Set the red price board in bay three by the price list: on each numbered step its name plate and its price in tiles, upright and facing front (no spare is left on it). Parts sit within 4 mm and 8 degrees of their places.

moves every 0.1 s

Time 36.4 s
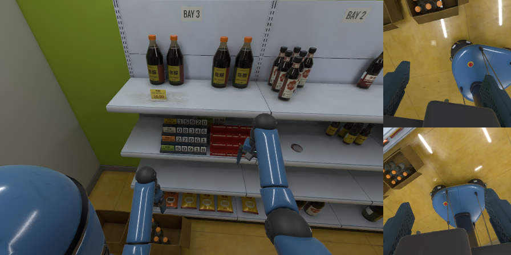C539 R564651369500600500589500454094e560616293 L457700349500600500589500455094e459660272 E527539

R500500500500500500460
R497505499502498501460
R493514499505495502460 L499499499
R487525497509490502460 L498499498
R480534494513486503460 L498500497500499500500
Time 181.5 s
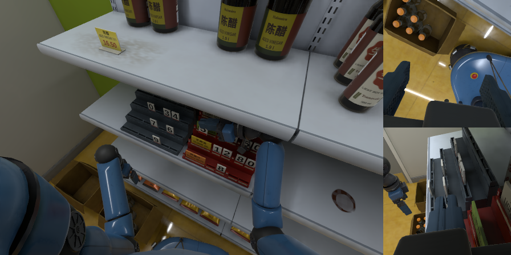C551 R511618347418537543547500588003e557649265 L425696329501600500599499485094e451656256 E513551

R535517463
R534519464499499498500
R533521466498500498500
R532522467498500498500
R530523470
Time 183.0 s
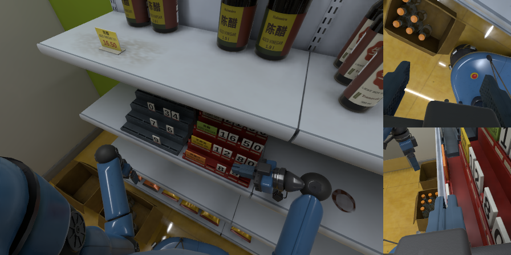C551 R538642318418539542545500589003e556656229 L425696329501600500599499485094e451656256 E513551

R500510500501501501500
R500509500
R500505500500500500500
hold
hold
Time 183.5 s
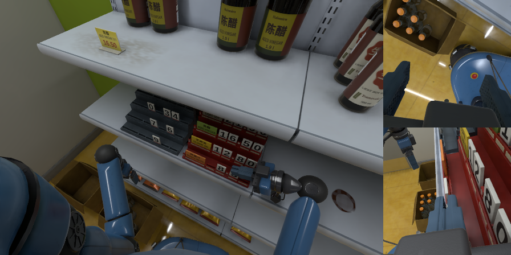C551 R538645318418538543546500589003e555656227 L425696329501600500599499485094e451656256 E513551

R500500500500500500515
hold
hold
hold
hold
hold
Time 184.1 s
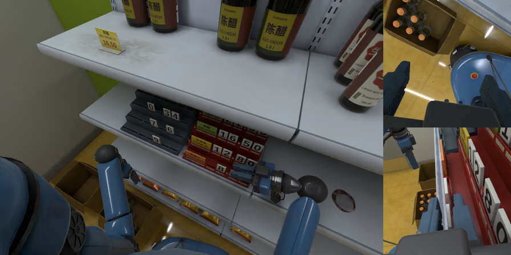C551 R538645318418538543546500589018e555656227 L425696329501600500599499485094e451656256 E513551

R495497501500500499500
R488491503499500498500
R480487506
R475487510499500499500
R471487515499500499500
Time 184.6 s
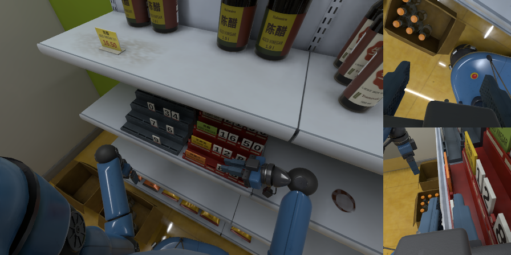C551 R528640322419541542546500589018e557656230 L425696329501600500599499485094e451656256 E513551

R467486519500500499500
R465485523500501499500
R463485527499501499500
R461486530
R461486531500500499500
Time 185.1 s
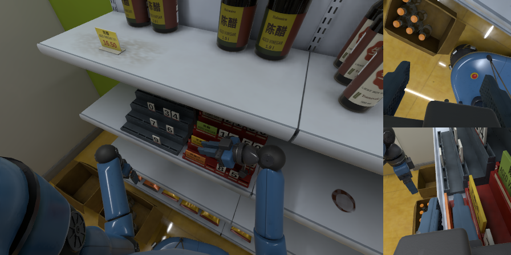C551 R508632336420543542547500589018e557655245 L425696329501600500599499485094e451656256 E513551

R461486533
R462487535500501499500
R463488536499501499500
R464489536
R464490538500501499500
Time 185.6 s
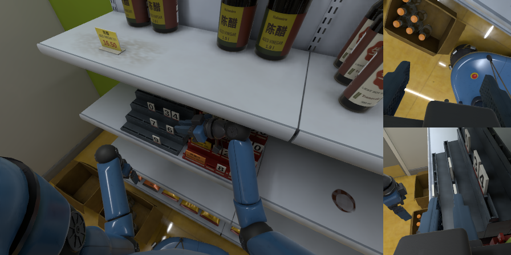C551 R487626355421545542547500588018e549648266 L425696329501600500599499485094e451656256 E513551

R465491539
R466493539
R467496539500501499500
R469499537
R471502535
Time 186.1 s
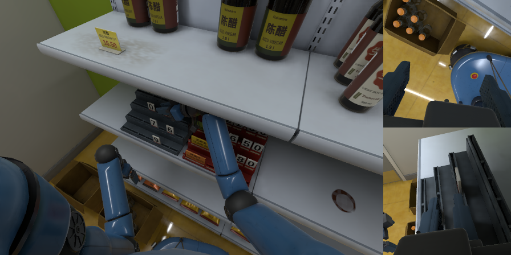C551 R468624376422546542548500588018e538636284 L425696329501600500599499485094e451656256 E513551

R473505532
R474507528
R477509523499501499500
R480508516
R487506510
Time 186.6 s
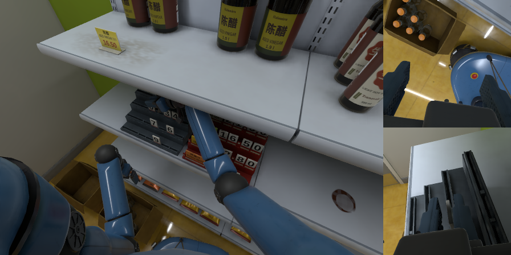C551 R454627388423547542548500588018e530625293 L425696329501600500599499485094e451656256 E513551

R495503504
hold
hold
hold
R500500500500500500481
hold
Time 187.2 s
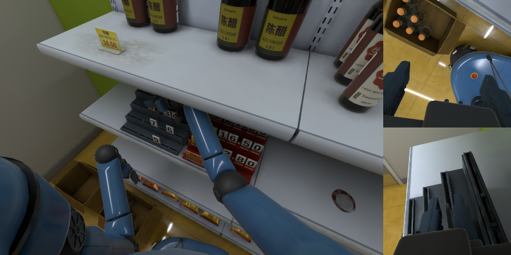C551 R454628389423547543548500588018e529624294 L425696329501600500599499485094e451656256 E513551

R500500500
hold
hold
hold
R500499500
R500492500
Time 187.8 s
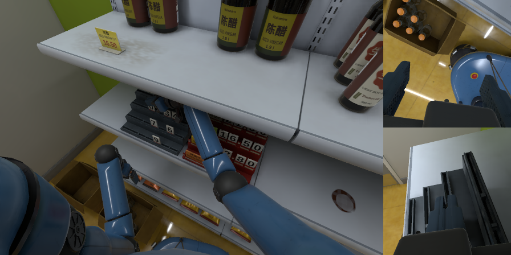C551 R454628389423547542548500588003e530624294 L425696329501600500599499485094e451656256 E513551

R501485499
R506483494
R512487487501500501500
R518491480
R523494475
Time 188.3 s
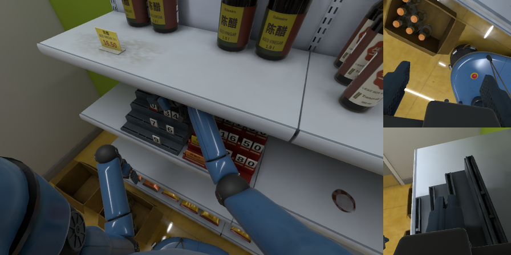C551 R459621384422546543548500588003e532628292 L425696329501600500599499485094e451656256 E513551

R527497471501500501500
R531499468
R534501466500499501500
R536503464500499501500
R538505464500499501500
